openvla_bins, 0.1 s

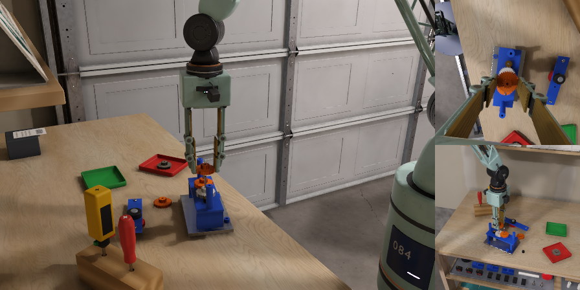R -33 46 1105, -1 93 37, -98 6 -17, 48. Camera 1482, 0 -93 -37

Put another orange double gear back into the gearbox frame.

128 128 128 128 128 128 52
